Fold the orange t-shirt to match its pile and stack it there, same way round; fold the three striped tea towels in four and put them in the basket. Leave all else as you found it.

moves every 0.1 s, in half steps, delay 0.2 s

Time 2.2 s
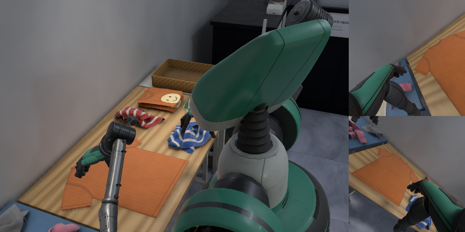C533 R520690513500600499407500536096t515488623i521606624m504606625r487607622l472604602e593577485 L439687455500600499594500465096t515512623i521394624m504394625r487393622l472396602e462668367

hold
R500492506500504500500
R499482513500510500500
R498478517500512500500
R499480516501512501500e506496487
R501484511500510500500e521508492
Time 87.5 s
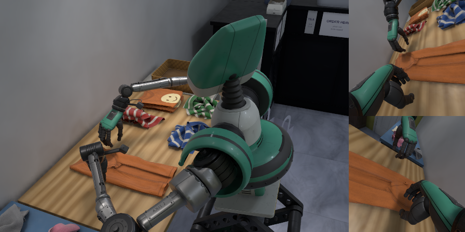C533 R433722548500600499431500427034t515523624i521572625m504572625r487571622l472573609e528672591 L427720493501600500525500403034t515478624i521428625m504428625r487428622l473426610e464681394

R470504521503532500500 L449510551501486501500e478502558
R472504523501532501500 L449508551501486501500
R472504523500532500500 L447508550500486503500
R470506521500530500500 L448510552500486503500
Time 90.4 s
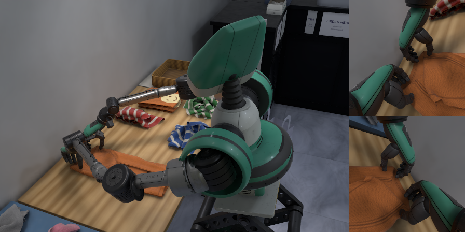C533 R409738554501600500402501480034t515523624i521572625m504572625r487571622l472573609e514676578 L396738529500600500549500413034t515478624i521428625m504428625r487428622l473426610e459683442

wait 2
L500500500
R500502500 L500502500
R500504500 L500504500
R501506499 L500506500
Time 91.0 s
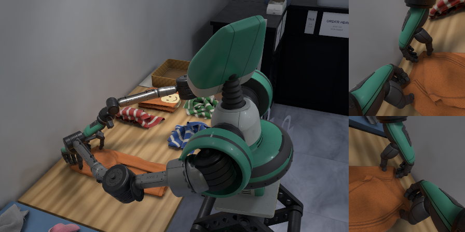C533 R409738554501600500402501480034t515523624i521572625m504572625r487571622l472573609e514676578 L396738529500600500549500413034t515478624i521428625m504428625r487428622l473426610e459684442

R501506499 L500506500
R500506500 L500508500
R500506500 L500508500
R500508500t500499501 Li500499500
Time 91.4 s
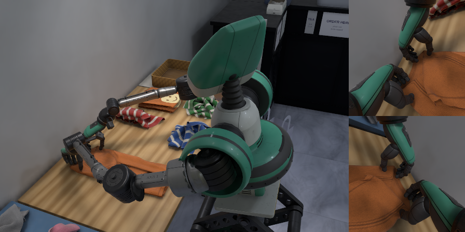C533 R409738554500600500402501480034t515523624i521572625m504572625r487571622l472573609e513676578 L396739529500600500549500413034t515478624i521428625m504428625r487428622l473426610e459684442

L500508500t501496500i500502500m500501500r500505500l500505500
Lt502491499i500504500m500502500
Lt502487498i500506499m500503499
Lt502490498r500502500l500502500
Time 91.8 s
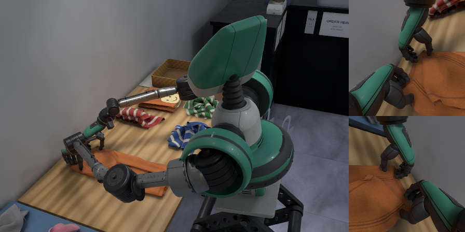C533 R409738554501600500402501480034t515523624i521572625m504572625r487571622l472573609e513676577 L397739529500600500549500413032t514476624i521430625m504429625r487432622l473430610e459684442

R501510501t500502500i500497500m500497500r500498500l500498500 L499508499t501488497i500506498m500504499r500502500l500502500
R504510501t501510498i499496500m500498500r500496500l500496500 L500508497t501492498i500505499m500504500r500502500l500502500
R506508503t502523494i499490498m500495499r500496500l500496500 L501508496t501487496i500507498m500505499r500502500l500502500
R506508503t504534487i499484495m500492497r500496500l500496500 L503506494t502482493i500510497m500507498r500502500l500502500
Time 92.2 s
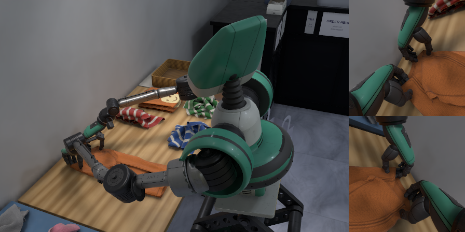C533 R409738554501600500402501480028t515526624i521569625m504570625r487569622l472571609e514676578 L397739529500600500549500413012t516463621i521437623m504434624r487435622l473433610e459684442

R504508501t504531487i500484495m501491497r500496500l500496500 L501506493t503479491i499512497m500508498r500503500l500503500
R504504501t502519491i500488496m501492498r500496500l500496500 L501506493t502484493i499510497r500503500l500503500
R507502501t502513494m500494499r500496500l500496500 L504506493t502484493i499512497m501507499r500503500l500503500
R507506501t501513494i499487496m500494499r500497500l500497500 L504508493t502483492i500514495m501507498r500503500l500504500
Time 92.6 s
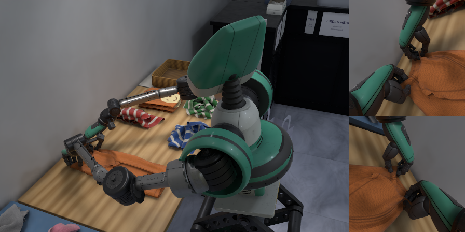C533 R410739555500600500402500480000t517548617i521562623m504563623r487565622l472567609e515677579 L397740528499600500549500413000t516454619i520440623m504438623r487438622l473436610e459685440

R507506501t502514493i499485495m500494498r500497500l500497500 L502508491499500499500t502482491i500515495m501508498r500503500
R506508503t502515493m500494498r500497500l501497500 L502508491t502481490i500516494m500508497r500503500l500504500
R506508503i499483494m500493498r500497500l501497500 L502510491t502481490i499517494
R507508504t502516492 L502510491m500508497r500502500
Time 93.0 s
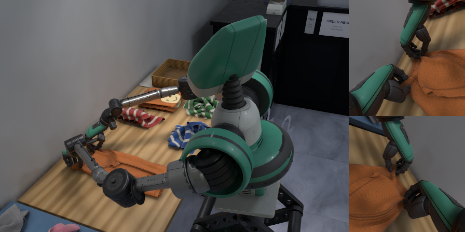C533 R411739555500600500402500480000t517549618i521562624m504560623r487561622l472562609e516677580 L398740527499600500548501413000t517454619i522440624m504440624r487442622l472440610e459685439

R507508504r500498499l500498500
Ri500482494m501494498r500498499 Lt502480489i499518493m500509497r500502500l500501500
R503510503t502516491i500481494 L500510494
Rm501493498r500498500l500499500 Ll500501500
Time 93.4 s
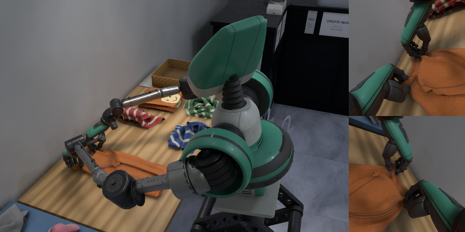C533 R412739555499600500402499480000t517550618i520563624m504559624r487558621l473560609e517677581 L398740526499600501548501413000t517454620i522440624m504441624r487444622l472442610e459686438

Rt502517491l500499500 Lt502479489i498518493m501509497r500501500l500501500
R503510503t502518490i500480493m500493497r500498500l500498500
Rm500493497 Li498519493
R501508501 Lt502478489r500501500l500501500
Rt501519490m500493497r500499500l500499500 Lt502478488m500509496
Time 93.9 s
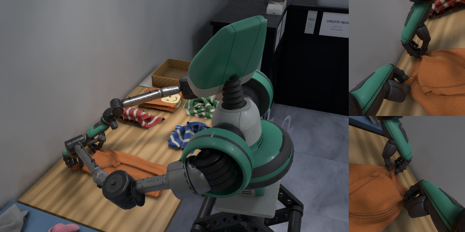C533 R412739555499600500402499480000t518549619i522562625m504558624r487557621l472558609e517677581 L398739526499600501548501412000t517454620i521440625m504442624r487445622l472443610e459686437

Rr500499500 Li499520492r500501500l500502500
Ri497480492m500493497 Lt503477487m501510496r500501500
Rt501519489r500499500l500499500 L498512496
Ri498479492m501493497r500499500
Lr500501500
hold
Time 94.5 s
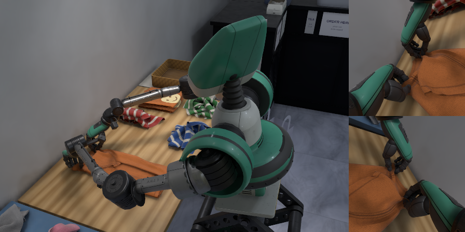C533 R412739554500600500402500480000t517550619i520562625m503557624r487555621l472557609e517677581 L398739526499600501548501412000t517454620i521440625m504442625r487446622l472445610e459686437

Rt502520489r500499500
Rm500493497
hold
R503502500m500492497l500499500 L501504496i499521492
R504496498i498478492 L505498494
R505486497r500499500 L505488494
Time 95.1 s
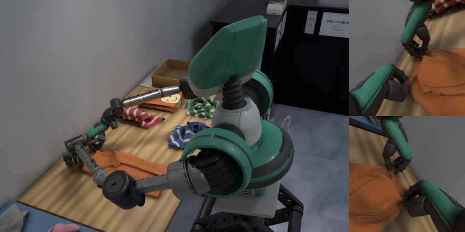C533 R412739555500600500402500481000t518550619i522562626m504557624r487554622l472556609e517677581 L398739526499600501548501412000t517454620i521440625m505442625r487447622l472445610e459686437

R508476497500502500500t501521488 L508478494t503476487l500501500
R511470497i497478491m501492497l500499500 L510470495m500510496r500501500
R512470495r500499500 L511468494i501521491
R512468492t502522488 L514468494
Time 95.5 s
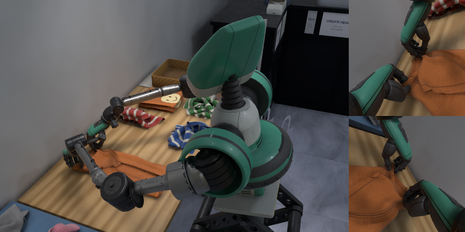C533 R414735554500600500402500481000t518549620i522561626m503556624r487553622l472556609e518675583 L400736525500600500549500413000t516454621i519441626m505443625r487447622l472445610e458685434

R514466494i501477491m501493496 L515468492
R516464491 L516464491
R519464490m501492496 L519462490t502475486l500501500
R521464489t503522487r500499500l500499500 L522462490m500509496
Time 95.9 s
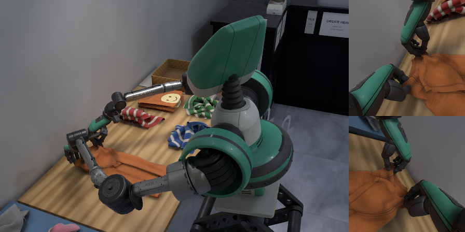C533 R417728553500600500402500481000t516550620i518562626m504556625r487553622l472555609e521673586 L403729524500600500549500413000t517454621i520441626m504444625r487448622l472446610e457684430

R522464490 L522462490i499522491
R523462489i501476490 L525462487
R526462486e516480515 L528462487m501508496r500501500
R529462486e515478513 L529462486
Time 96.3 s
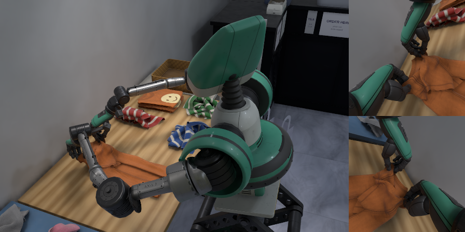C533 R421721551500600500402500481000t516550620i519562626m504556625r487552622l472554609e524670589 L407721522499600500549500413000t516453621i517440626m503446624r487448622l472447610e457682425

R530464484 L530462484499498499500
R533466481 L533464484
R534466483 L536466484
R534468483 L537468482e497488473
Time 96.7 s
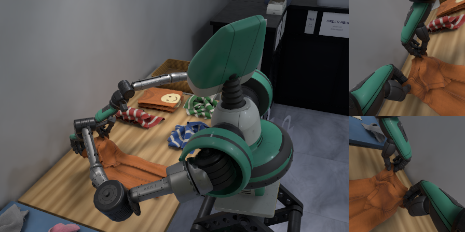C533 R429712547500600500402500481000t517550620i521562626m504556625r487552622l472554609e528666592 L415712518500600499550500413000t516453621i516440626m503446624r487449622l472447610e456680420

R537472482 L539470481
R540474479 L540474479
R540474479 L541474481
R543478479 L543480479
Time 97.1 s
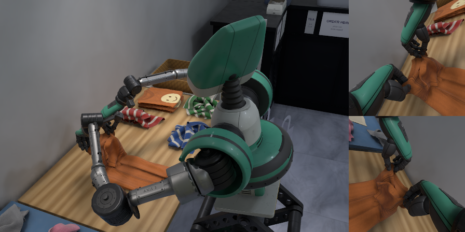C533 R435706544500600500402500481000t517550620i521562626m504556625r487552622l472554609e532664594 L422706515500600499550500413000t516453621i516440626m503446624r487449622l472447610e456678414

R543482479 L544484481
R543488479e519488509 L546488479
R540490479 L540490479499498499500
R525496487 L525494487
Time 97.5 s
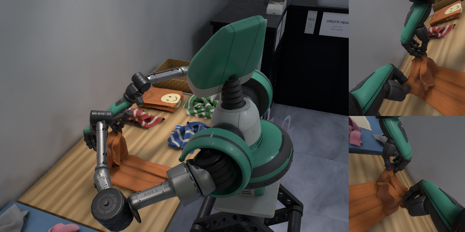C533 R445702540500600500402500481000t517550620i521562626m504556625r487552622l472554609e536663597 L431702511500600500550500413000t516453621i516440626m503446624r487449622l472447610e457678409

R508498494
R500500500
L500500500
hold
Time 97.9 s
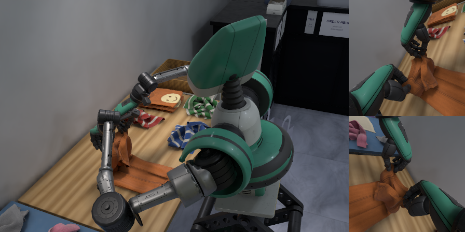C533 R449701537500600500402500481000t517550620i521562626m504556625r487552622l472554609e538662597 L435701509500600499550499414000t516453621i516440626m503446624r487449622l472447610e458678408

hold
L501498499
hold
R500498500 L500498500
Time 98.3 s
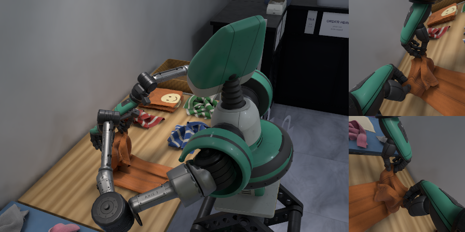C533 R449701537500600500402500481000t517550620i521562626m504556625r487552622l472554609e538662597 L436701509500600499550499414000t516453621i516440626m503446624r487449622l472447610e458678408

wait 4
R501502499
Re501494499 L501502501e503492497
R500502500e503488497 Le507486495
Re507480495 Le511480494
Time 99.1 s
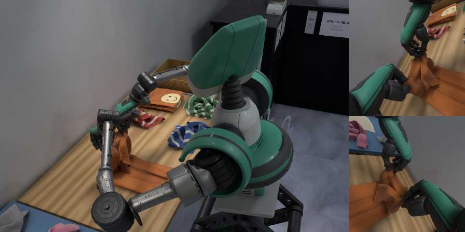C533 R449701537500600500402500481000t517550620i521562626m504556625r487552622l472554609e538662597 L436701509500600499550499414000t516453621i516440626m503446624r487449622l472447610e458677408

R503502500e508478494 L501502499e514478494
Re508474494 Le517474493
Re507472493 Le517472493
Re505472491 Le517472493
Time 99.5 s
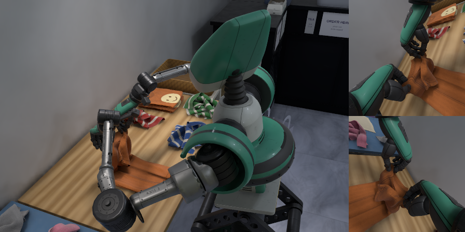C533 R449701537500600500402500481000t517550620i521562626m504556625r487552622l472554609e539657596 L436701509500600499550499414000t516453621i516440626m503446624r487449622l472447610e460672407

Re505474491 L500500500e515474495
R500500500e504474493 Le514476496
R500500500e504478493 Le511478497
R501498501e504486496 L500498500
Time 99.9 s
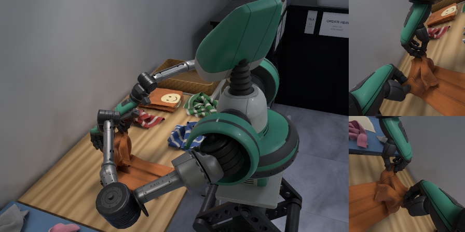C533 R449701537500600500402500481000t517550620i521562626m504556625r487552622l472554609e540651594 L436701509500600499550499413000t516453621i516440626m503446624r487449622l472447610e463666406

R501498501e504492498
hold
hold
hold
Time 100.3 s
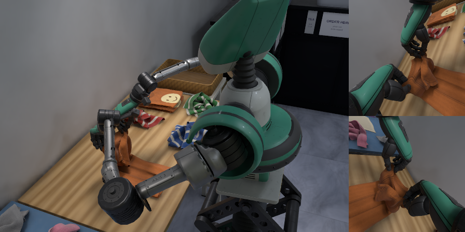C533 R449701537500600500402500481000t517550620i521562626m504556625r487552622l472554609e541649594 L436701509500600499550499413000t516453621i516440626m503446624r487449622l472447610e465664406

hold
hold
hold
hold
R519498490 L519498490503500500500
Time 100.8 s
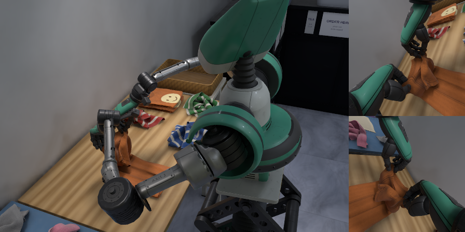C533 R449701537500600500402500481000t517550620i521562626m504556625r487552622l472554609e541649594 L436701509500600499550499414000t516453621i516440626m503446624r487449622l472447610e465664406

R539496481500498500500 L540496482504500501500
R547500478 L548500476
R544506478 L547506478
R543516479 L543514479
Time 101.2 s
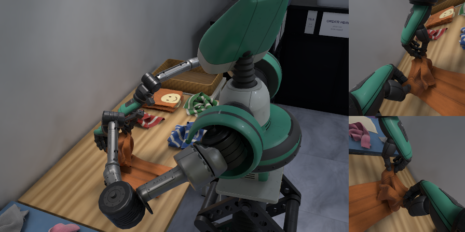C533 R455701534500600500402500480000t517550620i521562626m504556625r487552622l472554609e544649595 L442701506499600501550501414000t516453621i516440626m503446624r487449622l472447610e466665401

R541520481 L541520481
R540524482 L540524479
R539526481 L541528481
R536530481 L539530481
